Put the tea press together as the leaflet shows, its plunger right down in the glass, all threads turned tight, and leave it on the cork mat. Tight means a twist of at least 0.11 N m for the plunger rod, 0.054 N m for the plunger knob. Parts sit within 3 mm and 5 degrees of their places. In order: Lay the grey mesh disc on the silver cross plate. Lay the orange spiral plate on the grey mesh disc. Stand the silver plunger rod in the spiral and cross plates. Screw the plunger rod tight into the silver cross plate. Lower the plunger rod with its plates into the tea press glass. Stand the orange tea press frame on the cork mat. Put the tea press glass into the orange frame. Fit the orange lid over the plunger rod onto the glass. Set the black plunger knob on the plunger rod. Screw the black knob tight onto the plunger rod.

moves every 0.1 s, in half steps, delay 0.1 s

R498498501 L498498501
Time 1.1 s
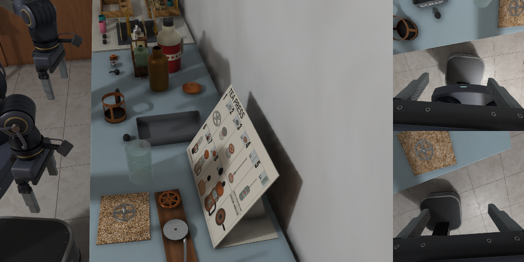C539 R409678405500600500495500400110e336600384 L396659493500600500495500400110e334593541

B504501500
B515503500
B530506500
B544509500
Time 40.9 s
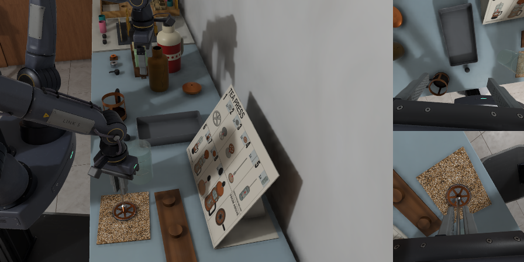C539 R448707432500600500403500523015e393600402 L459658530500600500495500400110e383594549

R498500501500386500500
R498500501500386500500e507512475
R498498499500386500500
R498498499500390500500
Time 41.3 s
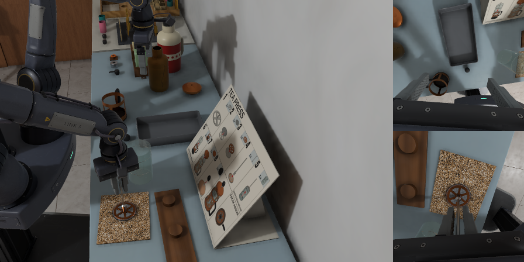C539 R448707432500600500416500445015e394602398 L459659530500600500495500400110e383594549

R498498501500388500500
R498500501500388500500
R500500500500386500500
R498500499500386500500e509518474
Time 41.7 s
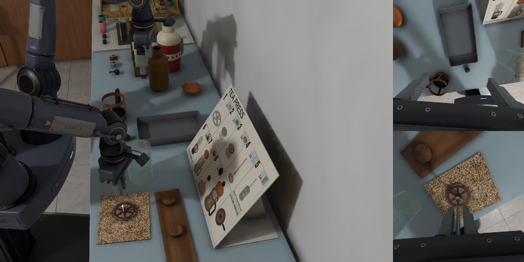C539 R448707432500600500481500402015e395604394 L459659530500600500495500400110e383594549

R498498501500388500500
R498498499500388500500
R500498500500386500500
R498500501500388500500
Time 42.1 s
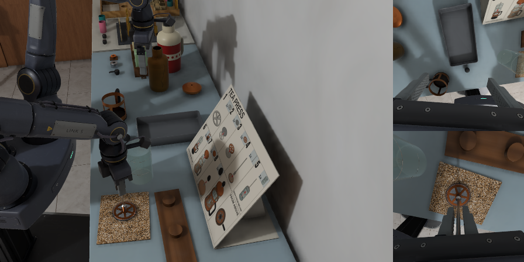C539 R448707432500600500559500419015e396607389 L459659530500600500495500400110e383594549

R498500501500388500500e509520476
R498500501500388500500
R500500500500390500500
R498498501500388500500
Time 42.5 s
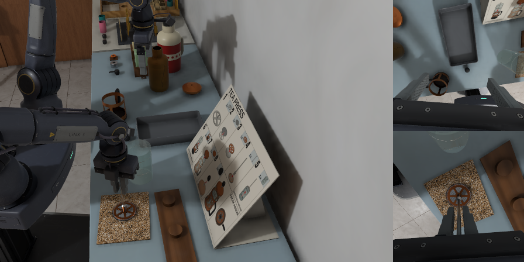C539 R448707432500600500599500486015e398611385 L459659530500600500495500400110e383594549

R498498501500386500500e510526472
R498500499500388500500
R498500499500390500500
R498498501502390499500
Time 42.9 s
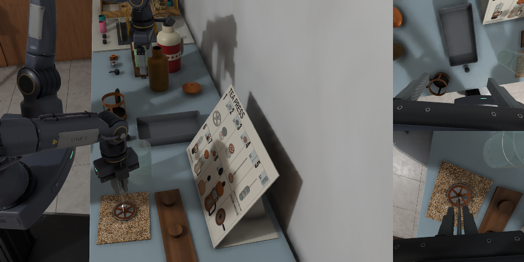C539 R448707432499600500578500563015e400616380 L459659529500600500495500400110e383594549

R498498501502388499500
R498500501499386498500e513534473
R498500501499386498500
R498500501500388500500
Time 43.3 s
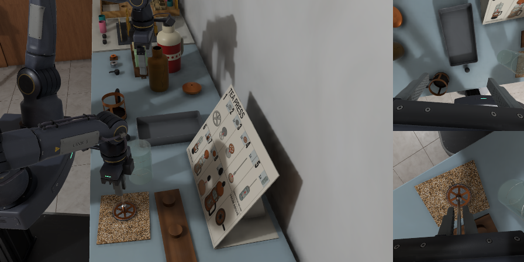C539 R448707432500600500508500600015e401621375 L459658530500600500495500400110e383594549

R500498500500396500500
R498498501500434500500
hold
R498500501500496500500
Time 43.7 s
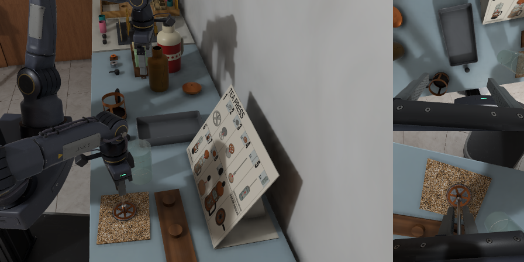C539 R448707432500600500451500587015e403627371 L459659529500600500495500400110e383594549

R498500501500500500485
hold
hold
hold
hold
